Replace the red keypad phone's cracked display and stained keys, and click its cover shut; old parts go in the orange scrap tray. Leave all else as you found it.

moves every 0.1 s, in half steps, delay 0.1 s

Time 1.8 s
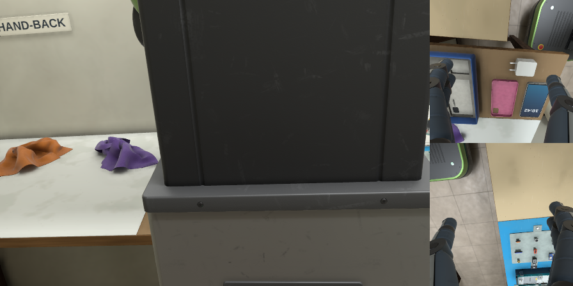C524 R596615490500600500511500599126t500425646i512574647m488574647e582528429 L510615496500600500489500401126t500575645i512426647m488426647e480527439

R500498498 L500498498
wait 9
B501497504
B503488514
B506477528
B509466542
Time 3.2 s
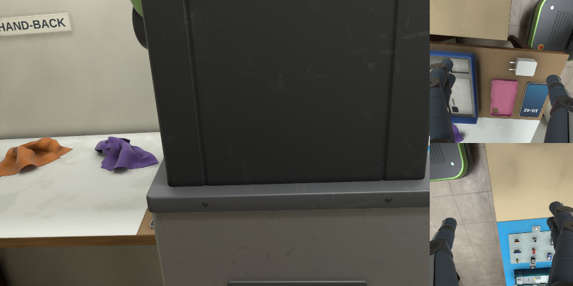C524 R595615491500600500509500600126t500425646i512574647m488574647e582528430 L509615496500600500491500400126t500575645i512426647m488426647e481527439

B512456553
B515448562
B517443569
B518441573
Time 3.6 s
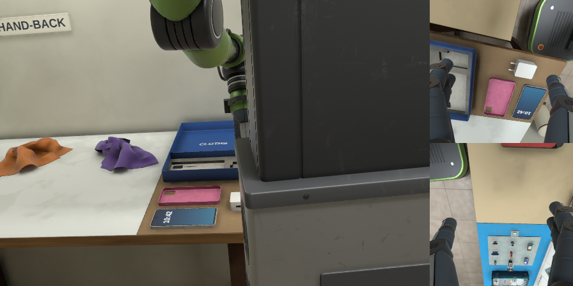C524 R595615508500600500492500600126t500425646i512574647m488574647e594527448 L510615497500600500508500400126t500575645i512426647m488426647e493527437

B518441574
B518443571
L495500497 B516447566
B514453558
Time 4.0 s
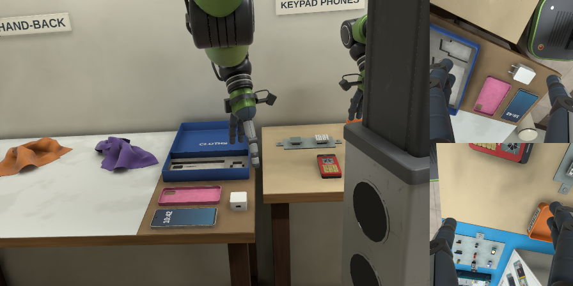C524 R591615526500600500473500596126t500425646i512574647m488574647e600527463 L509615499500600500527500404126t500575645i512426647m488426647e502527436

B511462548
R497496494 B508472535
B504483521
hold
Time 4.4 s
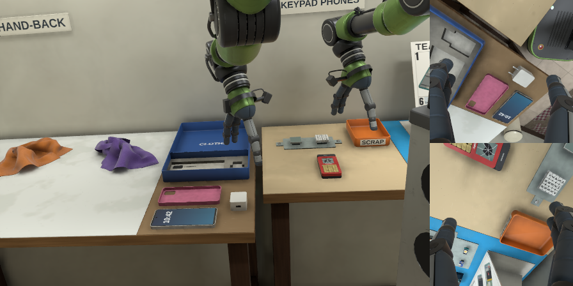C524 R586616539500600499459500591126t500425646i512574647m488574647e603528478 L508615500500600500541500409126t500575645i512426647m488426647e510527436

hold
hold
hold
hold
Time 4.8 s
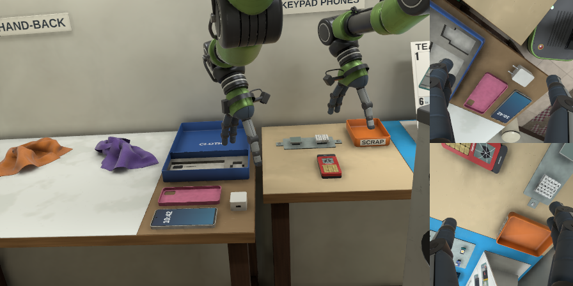C524 R584615539500600500458500591126t500425646i512574647m488574647e603528479 L507615499500600500542500409126t500575645i512426647m488426647e511527436

hold
hold
hold
hold
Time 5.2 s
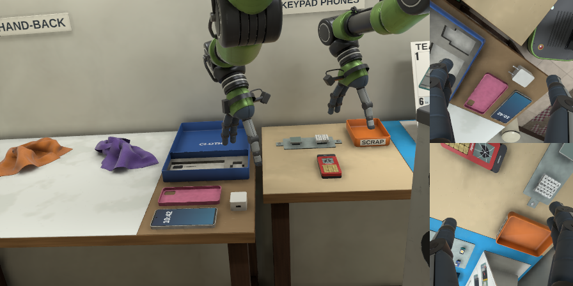C524 R584615539500600500458500591126t500425646i512574647m488574647e603528479 L508615500500600500542500409126t500575645i512426647m488426647e511527436

hold
hold
hold
hold
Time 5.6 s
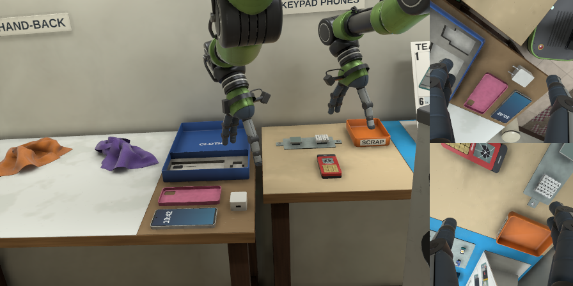C524 R584615539500600500458500591126t500425646i512574647m488574647e604528479 L508615500500600500542500409126t500575645i512426647m488426647e511527436

R500500476509518505500 L514500501500492500500t500494500i500506500m500506500
R498500454518538511500 L531500505500484500500t500488500i500512500m500512500
R498498431521560513500 L552502509500474500500t500488500i500512500m500512500
R496496421519572515500 L567502512500466500500t500489500i500511500m500511500
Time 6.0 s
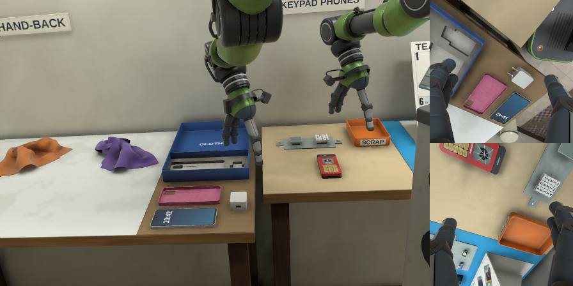C524 R584616537498600503465496593126t500425646i512574647m488574647e605530474 L509616500500600500545500410120t500570646i512432647m488432647e512527437

R496496419519578515500 L578502515500462500500t500489500i500511500m500511500
R496498423521580517500 L580502518500458500500t500489500i500511500m500511500
R495500428523580516500 L583504520502458500500t500489500i500511500m500511500
R494500430524582518500 L583504520502458500500t500497500i500502500m500502500
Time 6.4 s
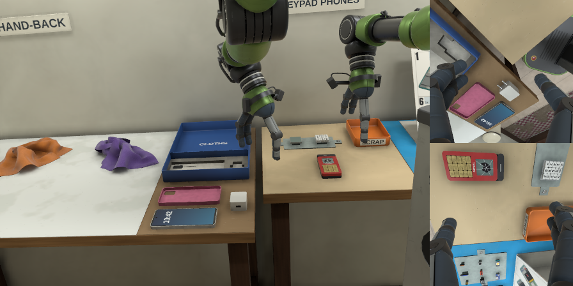C524 R583615524495598518509483598126t500425646i512574647m488574647e614537449 L522616503499600499563500422089t500554646i512448647m488448647e515526438

R494498432524582518500 L584504517502458498500t500483499i500513500m500513500
R494498434524582518500 L584504517502456498500t500499500i500501500m500501500
R495498438526582518500 L584504517500456498500t500484498i500513499m500513499
R495500440526582518500 L585504519500456500500t500504500i500498500m500498500
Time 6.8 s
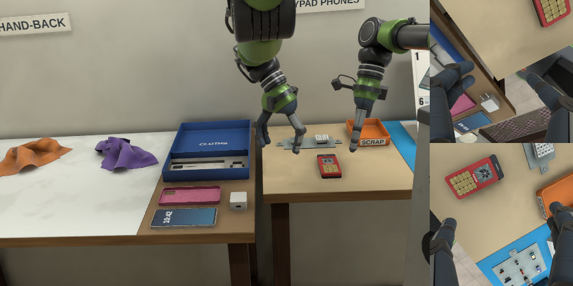C524 R583616516496595531547474585126t500425646i512574647m488574647e619538434 L533617506500600500577500436070t500543646i512456647m488456647e518526439

R494500442526582518500 L585504519500458500500
R494500444526582518500 L585504519502458500500i500495500m500495500
R495498448526582518500 L583504520502456498500
R497498450526580518500 L582504518502458498500
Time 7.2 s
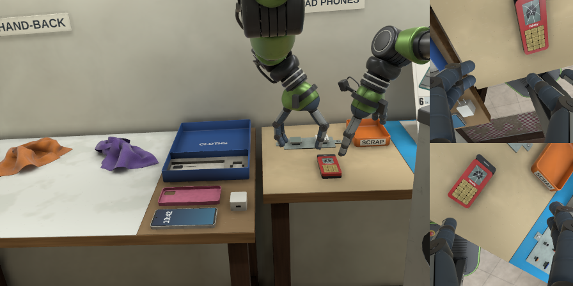C524 R582616508505590543580471552126t500425646i512574647m488574647e627535417 L546618510499600499590501456074t500546646i512455647m488455647e522525440

R496498454525574516500 L576502517502460498500
R495498458523568516500 L568502514500466500500
R491500463521562515500 L559502512500470500500
R492500465519558515500 L551502511502474500500
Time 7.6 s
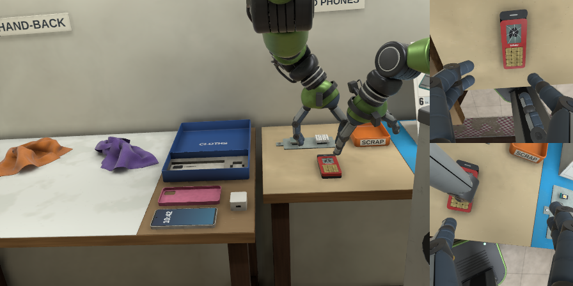C524 R582616501518585550595473512126t500425646i512574647m488574647e639531412 L558619513500600500597500476076t500547646i512454647m488454647e527524442

R490500469517550513500 L538502507502480498500
R490498479512534512500 L525500504
hold
L504498497500496500500
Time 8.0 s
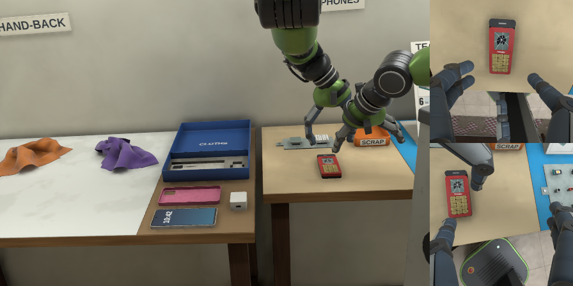C524 R582616496527582551596479483126t500425646i512574647m488574647e646531417 L565619515500600500599500488076t500547646i512454647m488454647e529522443

L500498498500498500500
R499498496
hold
hold
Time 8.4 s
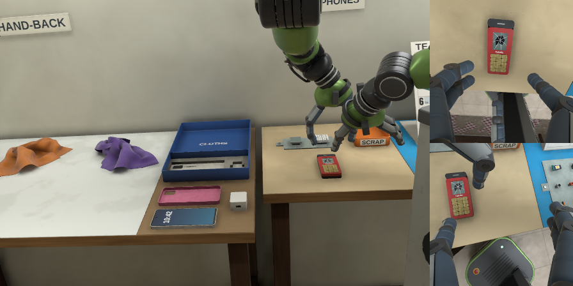C524 R581616496527582551596481479126t500425646i512574647m488574647e647531418 L566619515500600500599500489076t500547646i512454647m488454647e530522443

hold
hold
R499498496 L499498496
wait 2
L497498496
hold
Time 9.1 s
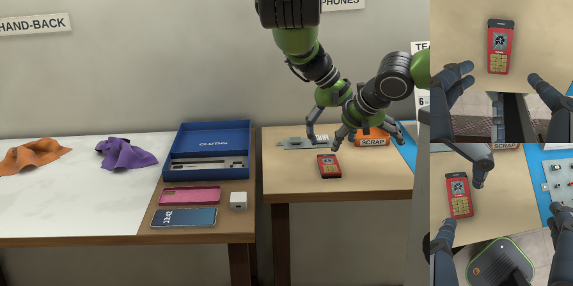C524 R581615496527582551596481479126t500425646i512574647m488574647e647530418 L565619515500600500599500489076t500547646i512454647m488454647e530523443

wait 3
R499498496
Re502508500 L500496498e499514492
R499496496e506516499 Le497528484
Re509524494 Le494542479
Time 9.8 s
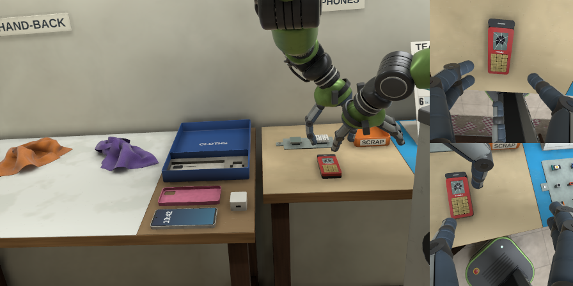C524 R581615496527582551596481479126t500425646i512574647m488574647e648531418 L565619515500600500599500489076t500547646i512454647m488454647e529524442

Re511532494 Le494552477
Re511538494 Le494558477
Re511544492 L499498496e493564475
Re511548492 Le494568477
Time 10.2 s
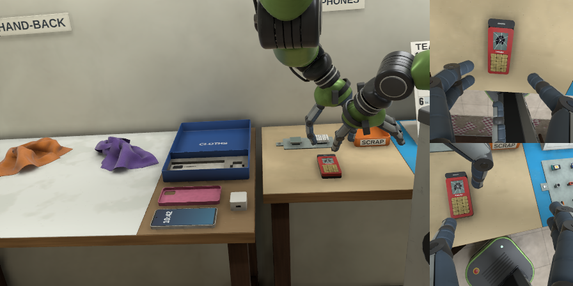C524 R581615495527582551596481479126t500425646i512574647m488574647e650537417 L565619515500600500599500489076t500547646i512454647m488454647e528533438

Re511550492 Le494568479
Re511550494 Le495566483
Re509548494 Le498560486
R498500498e508544497 Le498554488
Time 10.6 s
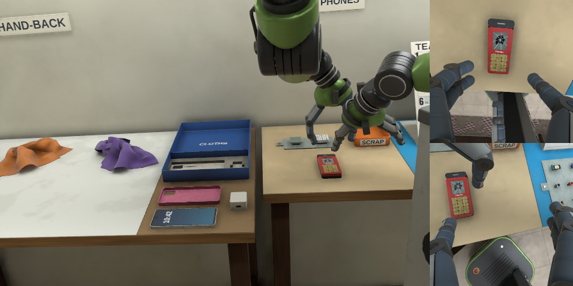C524 R581615495527582551596481480126t500425646i512574647m488574647e651542416 L566619515500600500599500489076t500547646i512454647m488454647e528541435

Re506538497 L500500498e499546492
Re504532499 Le499536494
R500500498 L500502498
L500500498
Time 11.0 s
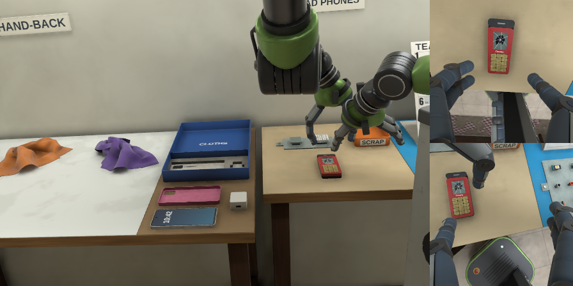C524 R581615496527582551596481480126t500425646i512574647m488574647e652548415 L566619515500600500599500489076t500547646i512454647m488454647e527548434

hold
hold
R500518512508498497500 L498518498
R501536526515496495500 L496538501
R501556540523494494500 L494560501502498500500
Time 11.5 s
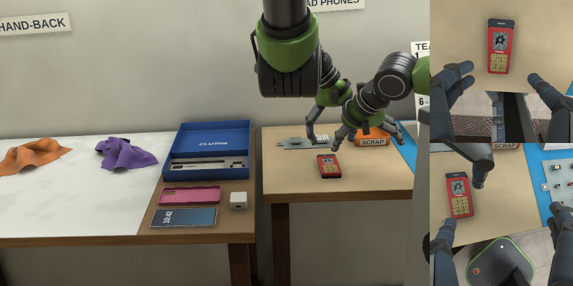C524 R581616496527581552596481480126t500425646i512574647m488574647e652550415 L566619515500600500599500489076t500547646i512454647m488454647e527550434

R501564549528494495500 L494570503
R500564547528492495500 L494568501
R501556538524494496500 L494558501
R500538524516494497500 L496538501
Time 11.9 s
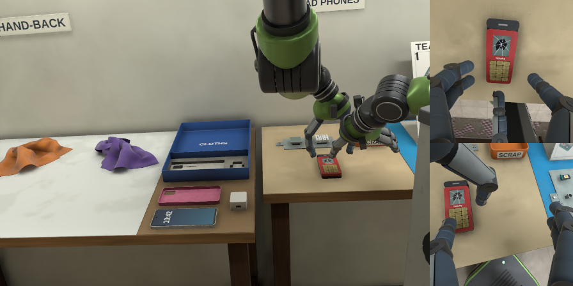C524 R582626504528572564596481480126t500425646i512574647m488574647e647552417 L565630515500600500600500490076t500547646i512454647m488454647e528548437

L498520498500498500500
hold
hold
hold
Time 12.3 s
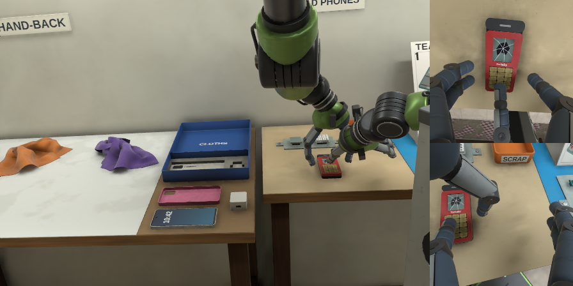C524 R582629507527568568596481481126t500425646i512574647m488574647e646553417 L564634515500600500600500491076t500547646i512454647m488454647e528547439

hold
R500506502 L500506498t500495500i500505500m500505500
R501512506 L500514500
R501516506 L500522500i500505500m500505500
R499516506 L500524498t500495500i500505500m500505500
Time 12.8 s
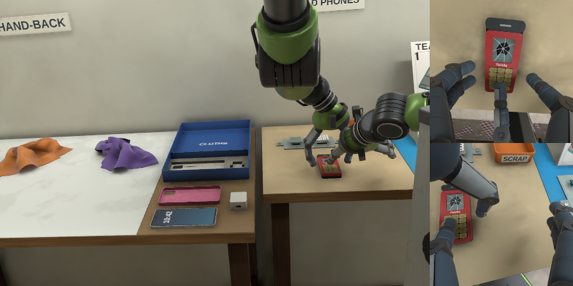C524 R582630507527568568596481481126t500425646i512574647m488574647e645553417 L564635516500600500600500491070t500544646i512457647m488457647e528547439

R498514502500500498500 L500520498t500495500i500505500m500505500
R500512500 L499514496t500495500i500505500m500505500
R499510496499500496500 Lt500495500i500505500m500505500
R499510496497500494500 Lt500495500i500505500m500505500
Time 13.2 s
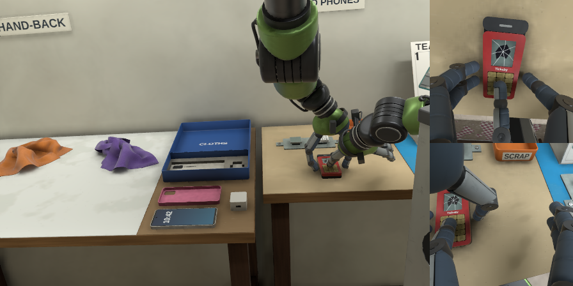C524 R582633508527568568596480481126t500425646i512574647m488574647e643554418 L565639516500600500600500491058t500538646i512463647m488463647e529545441

R501514496 L498500498t500495500i500505500m500505500
R501518496495500493500 Lt500495500i500505500m500505500
R503522495494500491500 L498500500t500495500i500505500m500505500
R503524495494500489500 Lt500494500i500499500m500500499
